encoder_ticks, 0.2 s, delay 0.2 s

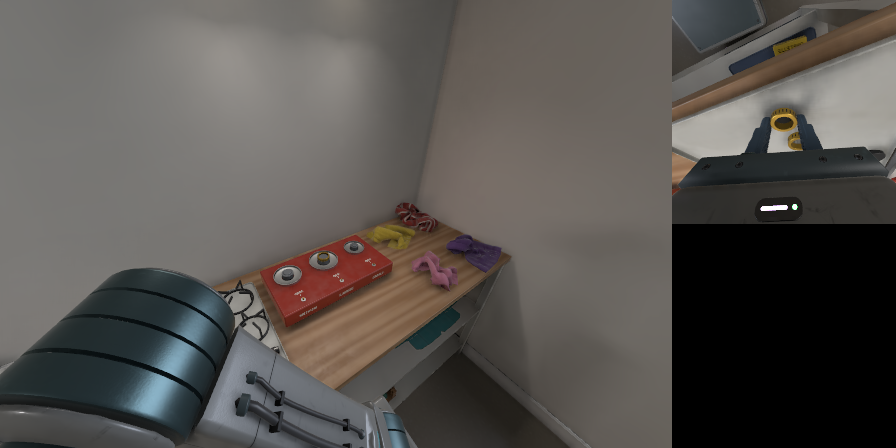R joints -67 25 -11 137 -51 18 121, 317 266 25, 33 -8 -94, 25 97 0, 37. Torso joints 535. Base. Camera 1 106 711, 74 -44 -51, -51 -86 0
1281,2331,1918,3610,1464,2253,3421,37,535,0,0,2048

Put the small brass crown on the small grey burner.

1397,2244,1913,3655,1475,2250,3280,22,535,0,0,2048
